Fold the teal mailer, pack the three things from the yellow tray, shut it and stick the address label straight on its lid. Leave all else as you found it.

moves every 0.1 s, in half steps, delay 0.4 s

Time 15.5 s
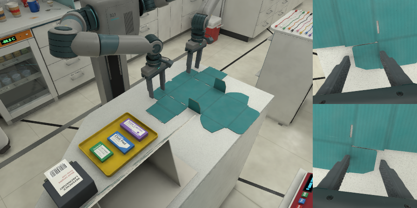C542 R498673466506600504430507429068e416587434 L547673516495600495430493429068e582573592

R505496510 L490496491500500500500
R504490507 L493490494
R504486507506500502497 L493486494503502505500
R506480508511500505500 L493480494505502510500
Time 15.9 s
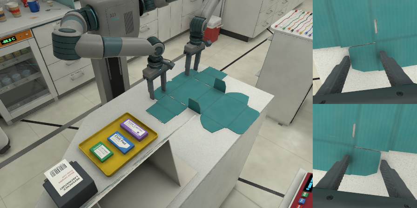C542 R499676467504600504430506429071e419588435 L546675515495600495430493429069e582574589

R505476510519498512500 L491476493511502520500e499510487
R507474510527498516500 L490474493515502527500
R509472513533496516500 L488472490515504534500
R511468513538496513500e520522502 L484468489512504539500
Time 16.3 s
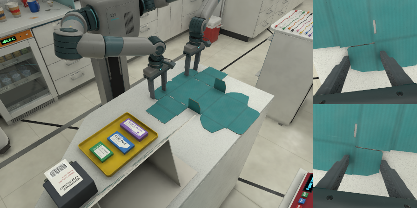C542 R499675468503600504430505429071e420588435 L545675515496600497430495429070e581573588

R512466516537496502497 L483466487500504535500
R515464519531496492500 L482464484489502530495
R519464522526498481495 L480464482480502526500
R520466524526498476500 L475464478476502526493
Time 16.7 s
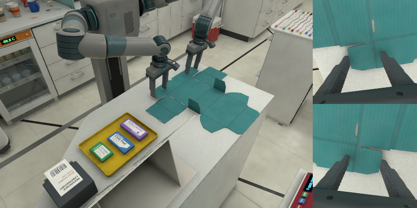C542 R499672468495599515430507429071e422589436 L545672515485599505430493429070e581575586

R525470530526500474493 L472470475474502526500
R528476533526498474487 L467476470474500526492
R535484539524500474500 L464484465472500523500
R538494542520502473493 L459494461472498519492
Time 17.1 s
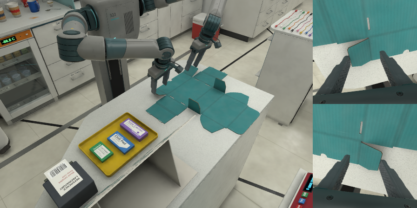C542 R500666469493595530431517430068e422590435 L544666514471595506431483429068e583578589

R539510545515504471500e477532491 L458508459469496512500e511528520
R539524545509508469491 L458524459469492508491e509524519
R538542542503510468500 L460542459468490501500
R533554537498512470492 L464554465470486496492
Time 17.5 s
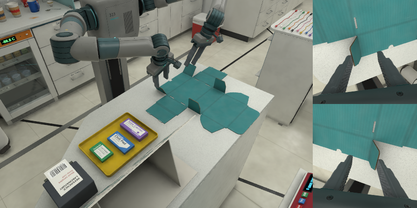C542 R504659472504592539433532432056e417592434 L541659510461592495434468432056e585581594

R530548534493514473500 L466550467473486492500
R520548531490512476490 L469548479478488490490
R512542524492510485500 L477542487486492492500
R506532514 L486530492
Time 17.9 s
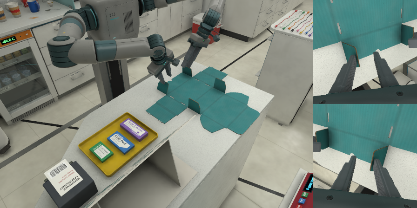C542 R510661479520588542437544436040e414596432 L535661504458589480437456436040e586583597

L495518496
R501508502499500498500
hold
hold
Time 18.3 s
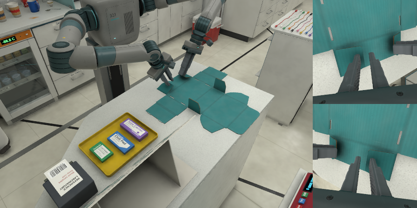C542 R514669483534587537439550438020e412600432 L530669499464587466439451438020e586585597

hold
R484462485 L513460518e500482527
R471424464499500502500 L532424532501500498500e500468552
R467404434491500510500 L564404537509500490500e494450548
